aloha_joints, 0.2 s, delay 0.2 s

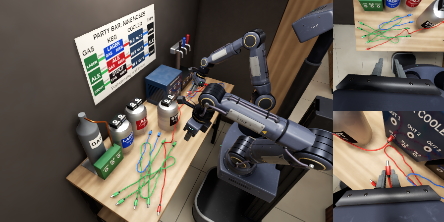R joints -15 28 -31 104 21 36 -72, 502 -236 925, 27 25 -93, 69 -73 0, 14. L joints -11 -27 -8 107 -23 85 -5, 277 330 1163, 26 -2 -97, -8 -100 0, 31. Torso joints 498. Base. Camera 106 814 1759, 36 -64 -68, -86 -50 1
[-0.194, -0.463, -0.139, 1.861, -0.401, 1.490, -0.081, 0.28, -0.267, 0.487, -0.536, 1.820, 0.358, 0.631, -1.250, 0.12, 0.498, 0.000, 0.000, 0.000]

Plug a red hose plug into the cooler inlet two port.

[-0.194, -0.463, -0.139, 1.861, -0.401, 1.489, -0.081, 0.28, -0.377, 0.589, -0.612, 1.816, 0.422, 0.480, -0.942, 0.00, 0.498, 0.000, 0.000, 0.000]
